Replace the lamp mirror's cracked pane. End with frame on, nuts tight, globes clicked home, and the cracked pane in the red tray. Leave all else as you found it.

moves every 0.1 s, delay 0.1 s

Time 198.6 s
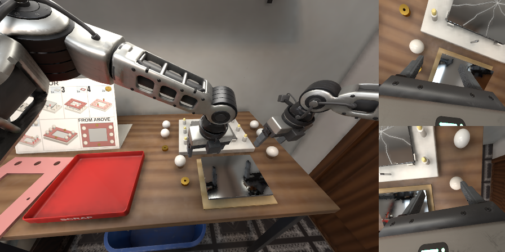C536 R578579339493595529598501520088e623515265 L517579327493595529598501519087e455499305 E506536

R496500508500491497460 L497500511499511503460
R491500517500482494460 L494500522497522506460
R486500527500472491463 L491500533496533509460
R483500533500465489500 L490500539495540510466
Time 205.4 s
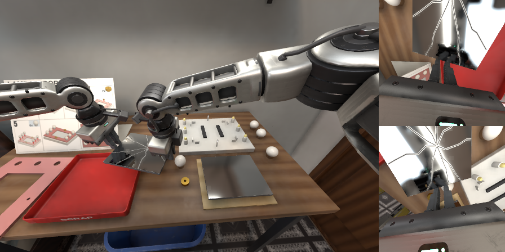C536 R489580323506598519521480596011e554507297 L438580335503598519478520404010e386521273 E506536

hold
hold
hold
B500500505
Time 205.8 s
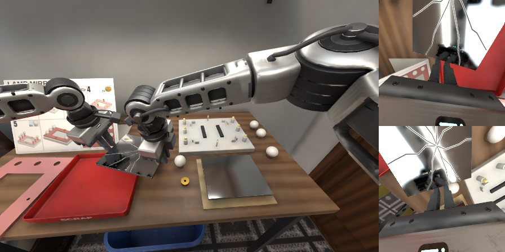C536 R486580321506598519523480595011e551507297 L435579333503598519477519405010e384522270 E506536

B500500517
B500500535
R489497500 L509500497 B500500551
B500500561
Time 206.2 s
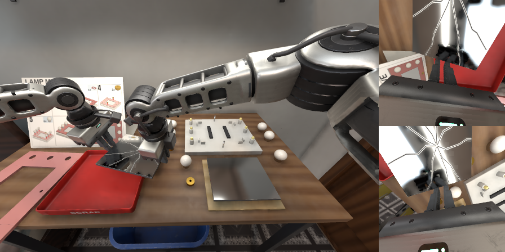C536 R486580321506598519523480595011e553508296 L435579333503598519477519405010e385522272 E506536

R489497500501498504500 L509499496500501496500 B500500564
B500500561
B500500552
B500500538
